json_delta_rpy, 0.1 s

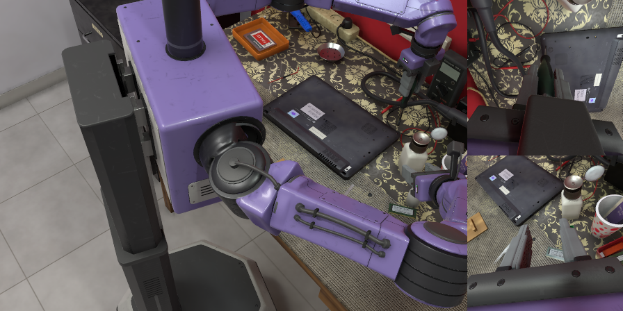R 512 -169 177, 20 79 -58, 97 -24 0, 42. L 633 61 186, -2 0 -100, -99 -10 2, 23. Base. Camera -107 -685 1096, 21 59 -78, 94 -34 -1

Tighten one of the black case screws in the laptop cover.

{"left": {"grip": 0.00}}
